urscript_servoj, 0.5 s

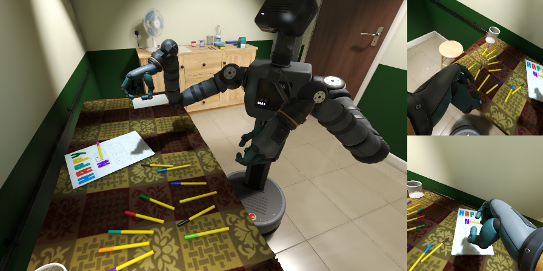R joints 38 53 25 122 39 -116 44, 409 -414 978, 43 10 -90, 68 -69 24, 11, tips 17 28 106, 17 66 108, 6 43 74, -10 40 66, -21 39 60. L joints 73 27 -47 107 -115 88 -87, 465 -31 931, -12 -69 -72, -96 -11 26, 11, tips 18 -29 106, 18 -66 108, 6 -43 74, -10 -40 66, -21 -39 60. Torso joints 553. Camera 864 51 1266, -74 -34 -58, -42 91 1
servoj([0.6653, 0.9165, 0.4372, 2.1213, 0.6860, -2.0178, 0.7701]) # right
rq_move(225) # right
set_thumb([0.017, 0.028, 0.106]) # right
set_index([0.017, 0.066, 0.108]) # right
set_middle([0.006, 0.043, 0.074]) # right
set_ring([-0.010, 0.040, 0.066]) # right
set_little([-0.021, 0.039, 0.060]) # right
servoj([1.2796, 0.4645, -0.8212, 1.8743, -1.9998, 1.5322, -1.5207]) # left
rq_move(227) # left
set_thumb([0.018, -0.029, 0.106]) # left
set_index([0.018, -0.066, 0.108]) # left
set_middle([0.006, -0.043, 0.074]) # left
set_ring([-0.010, -0.040, 0.066]) # left
set_little([-0.021, -0.039, 0.060]) # left
set_torso([0.553])

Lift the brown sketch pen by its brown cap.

servoj([0.8433, 1.1931, -0.0093, 2.0000, 0.9786, -1.9324, 0.7793]) # right
rq_move(224) # right
set_index([0.018, 0.066, 0.107]) # right
set_ring([-0.010, 0.040, 0.067]) # right
set_little([-0.021, 0.039, 0.059]) # right
servoj([1.3747, 0.2899, -0.9589, 1.7050, -2.0496, 1.6444, -1.4899]) # left
set_thumb([0.017, -0.029, 0.106]) # left
set_ring([-0.010, -0.040, 0.065]) # left
set_little([-0.020, -0.039, 0.060]) # left
